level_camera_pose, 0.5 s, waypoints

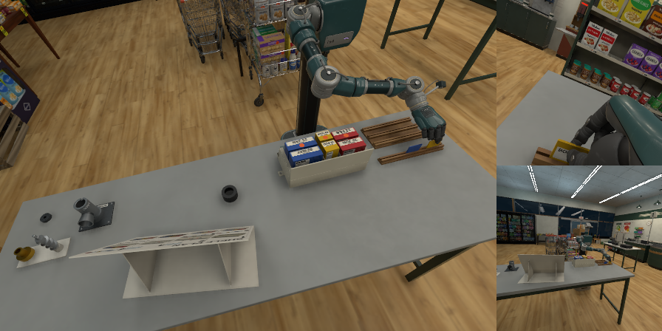R 642 732 647, 31 89 -33, 8 -37 -93, 0, tips 16 40 124, 17 54 125, 7 44 69, -10 40 61, -21 40 55. Base. Camera 1603, -9 78 62, 99 11 0
R660683412531589467508463407000t500500500i500500500m500500500r500500500l500500500 B500500500

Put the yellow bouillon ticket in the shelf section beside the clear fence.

R660674412t501509497i501490496m500500496r500501497l500500497
